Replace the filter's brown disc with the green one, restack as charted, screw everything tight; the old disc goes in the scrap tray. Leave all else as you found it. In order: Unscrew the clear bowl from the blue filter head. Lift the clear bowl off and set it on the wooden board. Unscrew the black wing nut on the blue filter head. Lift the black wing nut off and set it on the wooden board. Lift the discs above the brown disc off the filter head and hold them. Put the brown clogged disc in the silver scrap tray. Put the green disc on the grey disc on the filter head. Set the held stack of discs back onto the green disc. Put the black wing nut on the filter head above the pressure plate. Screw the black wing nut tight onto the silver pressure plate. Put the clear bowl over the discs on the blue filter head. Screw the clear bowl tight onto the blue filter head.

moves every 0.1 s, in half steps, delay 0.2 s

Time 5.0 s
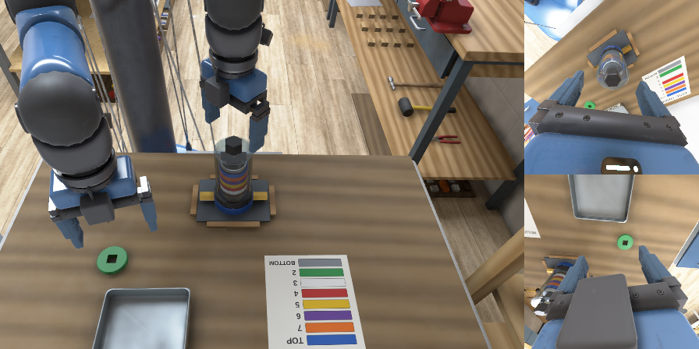C549 R448623326500600500404500473094e416573399 L491612369500600501573500432094e486565448

hold
hold
hold
L501512499500508500492
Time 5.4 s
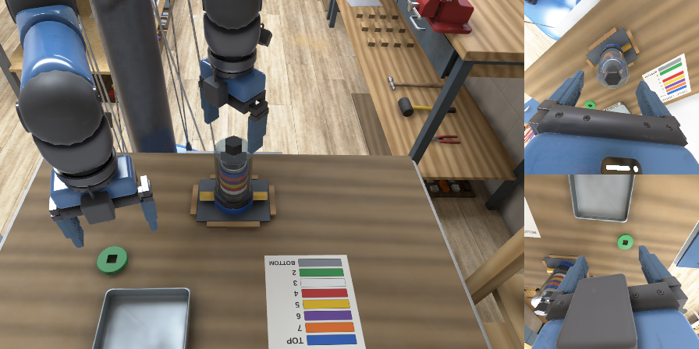C549 R448622326500600500404500473094e416573399 L491612369500600500573500432094e485565448

L501524499501518501500
L501534499501526501500
L501540499500530500500
L501546499500528500500
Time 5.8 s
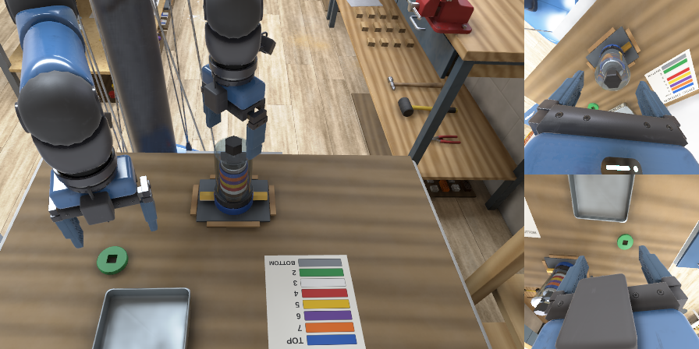C549 R448623326500600500404500473094e416573399 L491616369500600500566501425094e486565448

L500550500500524500500
L500554500499522499500
L500556500499522499500
L500544500500518500500
